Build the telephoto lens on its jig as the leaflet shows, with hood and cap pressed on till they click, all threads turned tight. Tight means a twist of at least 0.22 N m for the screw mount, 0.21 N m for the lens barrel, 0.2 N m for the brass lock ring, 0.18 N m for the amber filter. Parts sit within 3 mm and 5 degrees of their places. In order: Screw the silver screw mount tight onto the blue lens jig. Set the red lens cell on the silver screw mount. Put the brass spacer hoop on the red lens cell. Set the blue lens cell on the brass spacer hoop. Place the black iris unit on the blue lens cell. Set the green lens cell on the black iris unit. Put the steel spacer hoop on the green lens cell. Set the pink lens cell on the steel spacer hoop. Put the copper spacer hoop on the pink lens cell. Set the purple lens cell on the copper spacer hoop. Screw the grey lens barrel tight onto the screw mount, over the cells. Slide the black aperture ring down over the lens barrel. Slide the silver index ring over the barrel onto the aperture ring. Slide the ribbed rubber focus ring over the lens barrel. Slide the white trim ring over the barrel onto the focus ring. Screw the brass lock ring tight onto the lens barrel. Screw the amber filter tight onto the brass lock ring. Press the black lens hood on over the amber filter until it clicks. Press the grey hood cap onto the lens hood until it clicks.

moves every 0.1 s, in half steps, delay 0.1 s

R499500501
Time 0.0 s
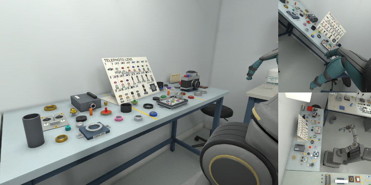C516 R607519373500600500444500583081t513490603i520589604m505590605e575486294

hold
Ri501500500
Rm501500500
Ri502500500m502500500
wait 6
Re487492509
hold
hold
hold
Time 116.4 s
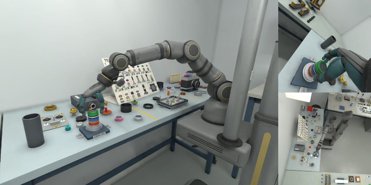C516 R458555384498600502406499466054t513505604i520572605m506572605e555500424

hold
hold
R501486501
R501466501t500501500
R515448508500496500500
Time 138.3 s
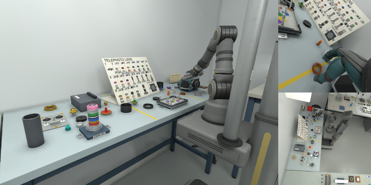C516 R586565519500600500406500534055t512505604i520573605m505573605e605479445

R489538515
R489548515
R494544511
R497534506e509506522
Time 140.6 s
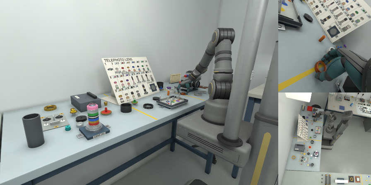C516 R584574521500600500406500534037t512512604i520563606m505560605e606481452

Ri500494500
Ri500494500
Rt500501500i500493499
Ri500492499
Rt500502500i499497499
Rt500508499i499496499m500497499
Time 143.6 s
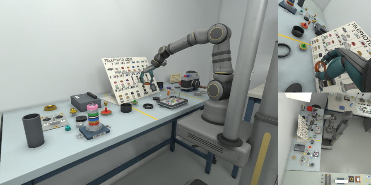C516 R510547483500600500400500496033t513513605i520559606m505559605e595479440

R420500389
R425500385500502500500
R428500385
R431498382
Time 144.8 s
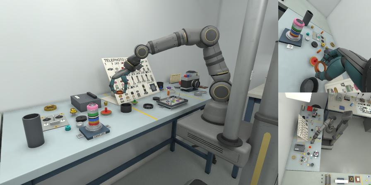C516 R475546423501600500400501498033t513513605i520559606m505559605e576484437

R445482377t502516497i499491498m500495498
R447482376
R448480377500502500500
R452480384
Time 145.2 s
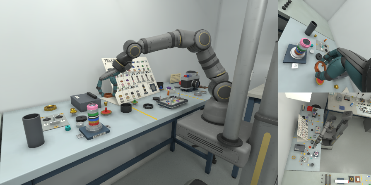C516 R466543402500600500400500499033t513514605i520559606m505559605e564490430

R458480397
R470484422
R484490455
hold
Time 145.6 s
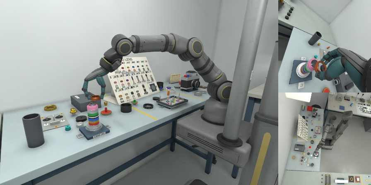C516 R459541385501600500400501500033t513514605i520559606m505559605e556499421

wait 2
R500498503
hold
R500500503499500501500
R497510503
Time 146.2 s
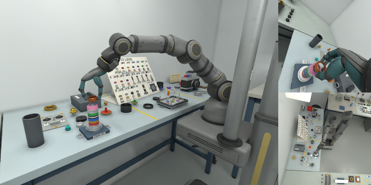C516 R458540384500600500400500500033t513514605i520559606m505559605e556499421

R497520503497500500500
R497524503497500500500
R499522501
R500520503
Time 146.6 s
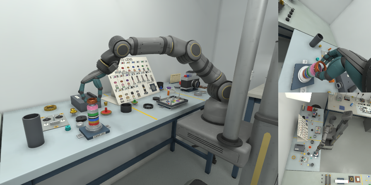C516 R458543384500600499400500500033t513514605i520559606m505559605e555499421

R500518503
hold
hold
hold
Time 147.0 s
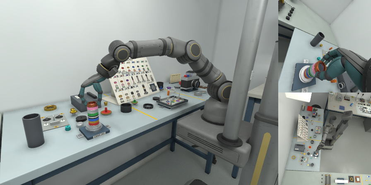C516 R458546384500600499400500500033t513514605i520559606m505559605e555500421

R501500501t500512498i499494499m500496499
Rt500504500i500498500m500499500
Rt500499500i500501500m500501500
Rt500499500i500501500m500501500
Rt500498500i500502500m500502500
Rt500498500i500502500m500502500
Rt500495500i500507500m500506500
Rt500492499i500512499m500511500
Rt500495499
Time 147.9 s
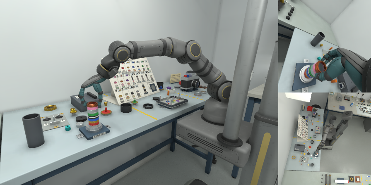C516 R458547384500600499400500500044t513509605i521565606m505565605e555500421

Rt500498500i499506499
hold
hold
R500494503
R501474504
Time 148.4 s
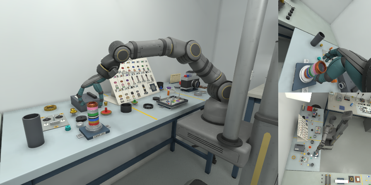C516 R458547384500600499400500500055t513506604i520573605m505573605e555500421

R504448507500502500500
R517426525500508500500
R532416547500514500500
R551430578500520500500
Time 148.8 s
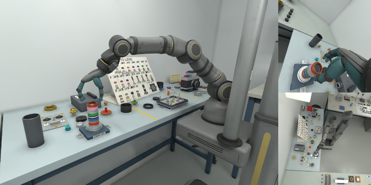C516 R458540385500600499400500501055t513506605i520573605m505573605e556499421

R566452602500522500500
R574476617500524500500
R573490625500524500500
R569498629501524499500
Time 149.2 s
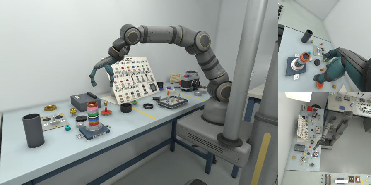C516 R467531400499600499401499513055t513506605i520573605m505573605e568488428

R560500635500524497500
R554500637500524497500
R549500640499524499500
R543498642500524500500
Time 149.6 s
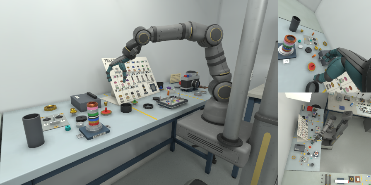C516 R478531421499600499404500526055t513506605i520573605m505573605e582481432

R537500642500524500500
R533500643501524499500
R531500645501522499500
R531500645501522499500
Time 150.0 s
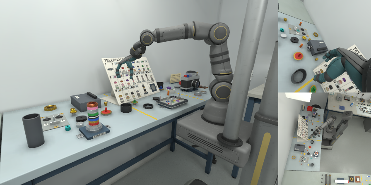C516 R484531445499600499408500540055t513506605i520573605m505573605e588479433

R531498645500524500500
R537498642500524500500
R543500639500524500500
R553500636500524500500
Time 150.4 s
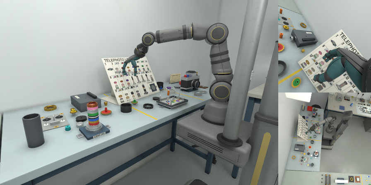C516 R490531471499600499415500553055t513506605i520573605m505573605e589479437

R562500633501524499500
R569500629501522499500
R578500624501522499500
R585500620500524500500
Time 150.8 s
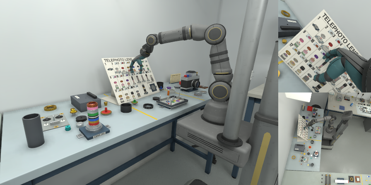C516 R501531493500600499423500564055t513506605i520573605m505573605e591479440

R592500613500524500500
R598500608500524500500
R603500604501524499500
R604500603501524499500
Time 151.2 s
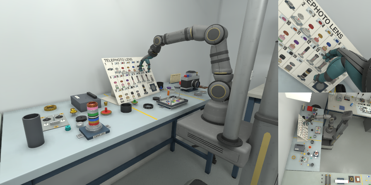C516 R516531512499600499432500573055t513506605i520573605m505573605e593479441

R606500601500524500500
R604500603500522500500
R604500603500522500500
R601500605501522499500
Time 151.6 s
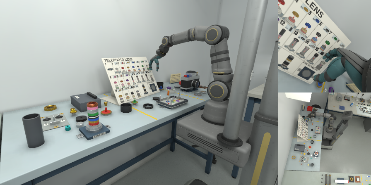C516 R531531527499600499441500581055t513506605i520573605m505573605e594479443

R600500607501524499500
R597500609501524499500
R595504611500524500500
R590514610500524500500
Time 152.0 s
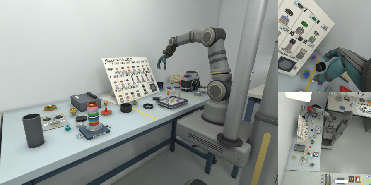C516 R550531547500600499454501589055t513506605i520573605m505573605e593482453

R581530607500524500500
R566564591501524499500
R552594572503524500500
R534620550503522500500
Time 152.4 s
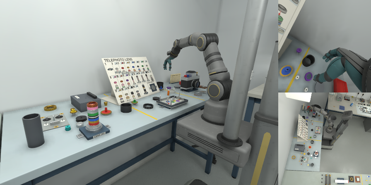C516 R561535562500600499465501594055t513506605i520573605m505573605e591487463

R521630529501522499500
R511624515500520500500
R505606506500518500500
R501570501
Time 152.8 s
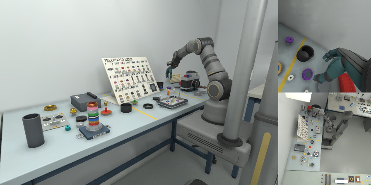C516 R566558569500600499479501598055t513506605i520573605m505573605e588492469

hold
R500512500
hold
hold
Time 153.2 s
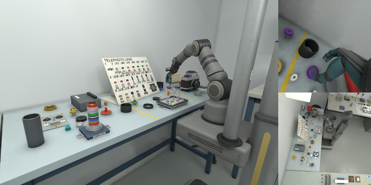C516 R566565569500600499482500598055t513506605i520573605m505573605e587493470

hold
R502514490
R504532480
R502542482
R501544489
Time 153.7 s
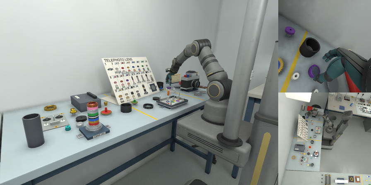C516 R567568567499600500482500598055t513506605i520573605m505573605e587493470

R500534497
R501526499
hold
hold
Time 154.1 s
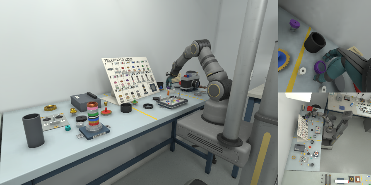C516 R567573566500600499482500598055t513506605i520573605m505573605e587494471

hold
Rm501500501
hold
Rt500505500i500494500m500495500
Rm500495500
Ri500494500m500495500
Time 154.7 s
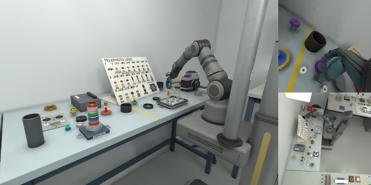C516 R567574566500600500482500598051t513508605i520571605m505571605e587494471

Rt500504500i500495500m500495500
Rt500504500i500495500m500495500
Rt500504500i500495500m500495500
Rt500504500i500496500m500495500
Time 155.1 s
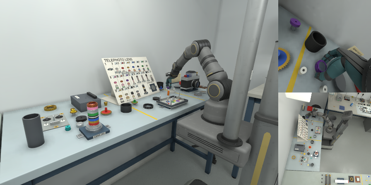C516 R567574566500600500482500598039t513513605i520564605m505565605e587494471

Rt500504500i500496500m500495500
Rt500499500i500501500m500495500
Rt500501500i500501500m500499500
Rt500507499i500498500m500498499
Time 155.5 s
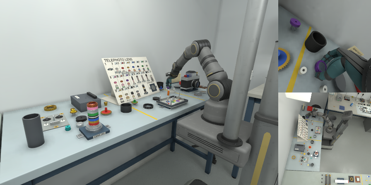C516 R567574566500600500482500598038t513512605i520563605m505561605e587494471

Rt501513498i500495499m500497499
Rt501516497i500493499m500495498
Rt501514498m500494499
R499488501i499492499m500493499
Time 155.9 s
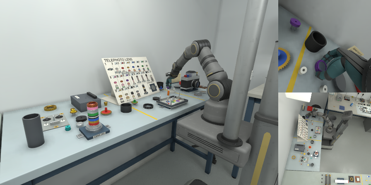C516 R567574566500600500482500598034t513515604i520562605m505562605e587494471

R499464501
R500432500501494499500m500493498
R499402499501486499500
R499382496500478500500
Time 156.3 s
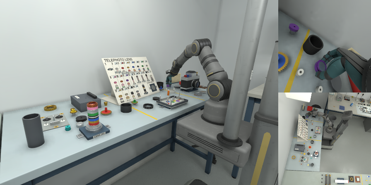C516 R567565566500600500479500598034t513515605i520561605m506561605e589491468

R493370490500474500500
R484366479500472500500
R471370465500472500500
R453392443500470500500
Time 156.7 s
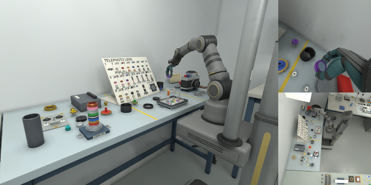C516 R565546564500600500466500594034t513515605i520561605m506561605e592488465

R436426420500470500500
R421458404499470501500
R410482398499470501500
R406494396497472500500
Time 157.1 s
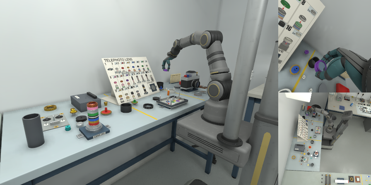C516 R554534551500600500451499587034t513515605i520561605m506561605e594483456

R403498396499472499500
R400500396500472500500
R400500399500470500500
R399500400500470500500
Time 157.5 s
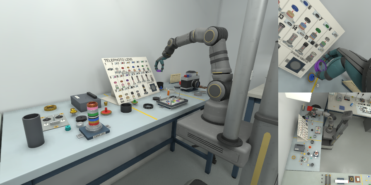C516 R538533533500600500437500578034t513515605i520561605m506561605e594480447

R397500402499470501500
R397500402499470501500
R399498400499470501500
R400498399500470500500
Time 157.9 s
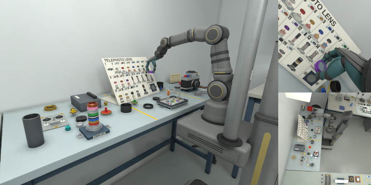C516 R519533515500600500423500564034t513515605i520561605m506561605e593479442

R403498396500472500500
R407500392500472500500
R415500388499472501500
R422500382499470501500
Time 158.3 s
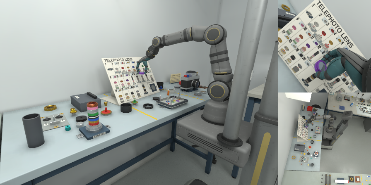C516 R503533497500600500414500551034t513515605i520561605m506561605e591479441

R432498378500470500500
R441498373500470500500
R448498369500470500500
R456498365499470501500
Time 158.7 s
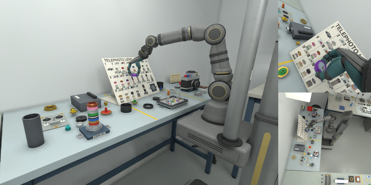C516 R492533476500600501406500535034t513515605i520561605m506561605e590479439

R463500364499470501500
R468500364499472499500
R473500363499472499500
R473498363500472500500
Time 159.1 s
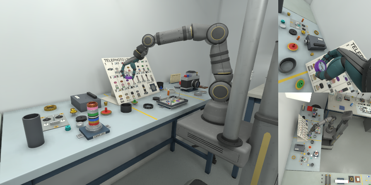C516 R486533453500600500402500519034t513515605i520561605m506561605e589479436

R471498361499470501500
R467498362499470501500
R465498364499470501500
R460500366500470500500
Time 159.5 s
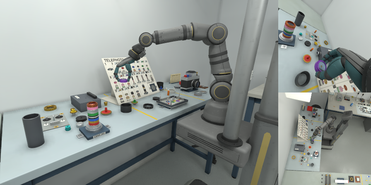C516 R481533432500600500400500505034t513515605i520561605m506561605e587480435

R455498368500472500500
R448500369500472500500
R441498373499472501500
R434500376499470501500
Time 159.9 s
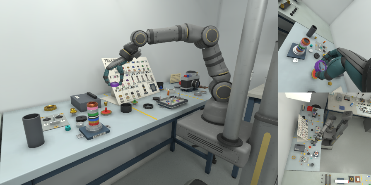C516 R474533410500600501401500488034t513515605i520561605m506561605e578483434

R429504383499470501500
R434514395499472501500
R445528412499476501500
R460530439499482501500
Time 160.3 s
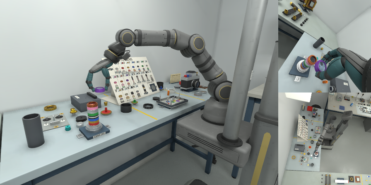C516 R462535390500600500404500471034t513515605i520561605m506561605e561493429

R478522466
hold
hold
hold
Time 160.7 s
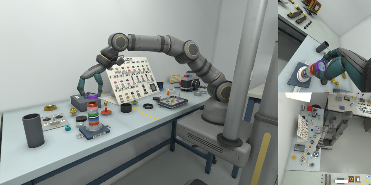C516 R458538384500600500406500466034t513515605i520561605m506561605e554500425

hold
R500510503
R498520504499500499500
R498526504
R498524504
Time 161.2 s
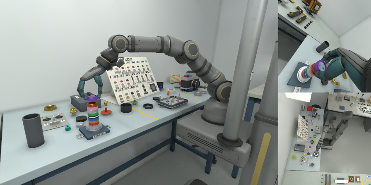C516 R458540384500600500406500466034t513515605i520561605m506561605e554500426

R500520503
R501516501
R501510501
hold
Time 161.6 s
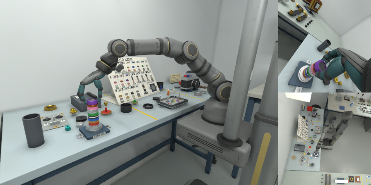C516 R458544384501600499406500466034t513515605i520561605m506561605e554500426

hold
R501500501t501511498i499495499m500496499
Rt500504500i500498500m500498500
Rt500499500i500501500m500501500
Rt500499500i500501500m500501500
Rt500498500i500502500m500502500
